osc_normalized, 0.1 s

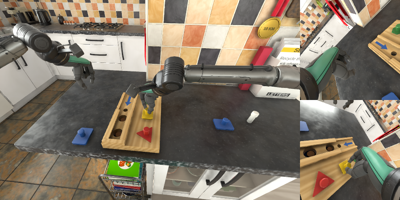R 495 -32 76, 0 -1 -100, 90 43 0, 7, tips 15 32 123, 15 62 125, 6 45 63, -10 42 56, -22 42 51. L 599 204 136, 1 1 -100, -94 34 -1, 17, tips 15 -24 124, 15 -69 125, 7 -43 74, -10 -41 66, -21 -39 59. Base. Camera 140 -8 414, 77 -7 -64, -9 -100 1

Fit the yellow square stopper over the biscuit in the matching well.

[-0.003, 0.001, -0.010, 0.000, 0.000, 0.000, 1.00, 0.000, -0.009, 0.006, 0.000, 0.000, 0.000, 0.000, 0.000, 0.000, 0.000, 0.000, 0.000, 0.000, 0.000, 0.000, 0.000, 0.000, 0.000, 0.000, 0.000, 0.000, 0.64, 0.000, 0.000, 0.000, 0.000, 0.000, 0.000, 0.000, 0.000, 0.000, 0.000, 0.000, 0.000, 0.000, 0.000, 0.000, 0.000, 0.000, 0.000]
